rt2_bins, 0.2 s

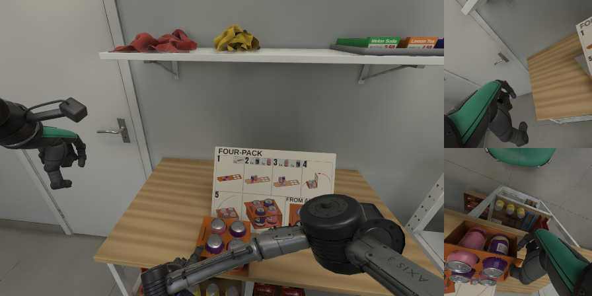R 438 14 917, 86 -45 -25, -12 30 -95, 19, tips 16 24 123, 16 71 125, 6 45 63, -10 43 56, -22 42 51. L 471 260 1205, -1 0 -100, -100 -9 1, 37, tips 15 -11 112, 15 -82 113, 6 -43 74, -10 -41 66, -21 -39 59. Base. Camera 98 -11 1468, 86 -11 -50, -12 -99 0

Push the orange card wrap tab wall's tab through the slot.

0 122 132 133 128 131 128 173 128 118 129 128 138 129 128 128 132 128 128 130 128 127 130 128 128 128 128 128 128 156 128 128 128 128 128 128 128 128 128 128 128 128 128 128 128 128 128 128
